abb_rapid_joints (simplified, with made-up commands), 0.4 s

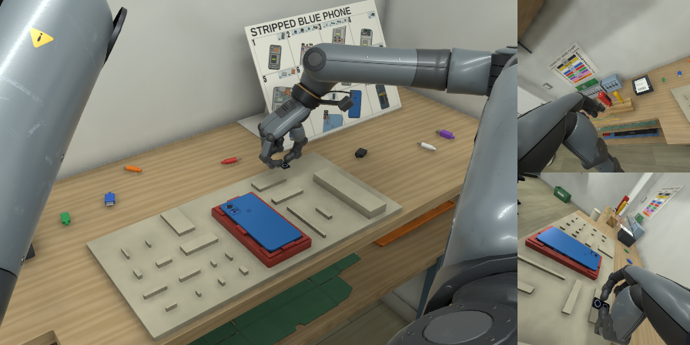R joints -1 74 -5 94 102 -60 -53, 496 -469 62, 0 -2 -100, 66 75 -1, 4, tips 17 31 108, 25 58 109, 6 44 68, -13 42 59. L joints 59 75 -25 130 75 -98 61, 516 194 407, 0 0 -100, -100 0 0, 96, tips 17 13 122, 29 -106 123, 6 -107 125, -18 -107 121. Torso joints 698. Base. Camera 125 413 662, 36 -76 -55, -90 -43 1
T_ROB_R: MoveAbsJ [-0.9,74.5,-4.9,93.9,102.0,-60.4,-52.8], v10, fine, tool0;
T_ROB_R: g_MoveTo 3.5;
T_ROB_R: Set_thumb [17.5,31.3,107.8];
T_ROB_R: Set_index [25.0,58.3,109.3];
T_ROB_R: Set_middle [5.6,44.3,67.5];
T_ROB_R: Set_ring [-13.4,41.6,59.3];
T_ROB_L: MoveAbsJ [59.4,74.5,-24.6,129.8,75.0,-98.4,61.4], v10, fine, tool0;
T_ROB_L: g_MoveTo 96.0;
T_ROB_L: Set_thumb [16.9,12.6,122.0];
T_ROB_L: Set_index [29.1,-106.0,123.5];
T_ROB_L: Set_middle [5.6,-106.9,124.6];
T_ROB_L: Set_ring [-18.0,-107.0,121.0];
Set_torso [698.0];
Set_base [0.0,0.0,0.0];

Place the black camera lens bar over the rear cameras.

T_ROB_R: MoveAbsJ [6.2,71.8,-14.3,104.6,91.9,-56.1,-38.8], v300, fine, tool0;
T_ROB_R: g_MoveTo 0.0;
T_ROB_R: Set_thumb [18.3,34.9,106.4];
T_ROB_R: Set_index [25.0,54.4,107.2];
T_ROB_R: Set_middle [5.6,44.3,67.4];
T_ROB_R: Set_ring [-13.3,41.7,59.2];
T_ROB_L: MoveAbsJ [59.4,74.5,-24.6,129.7,75.0,-98.4,61.4], v10, fine, tool0;
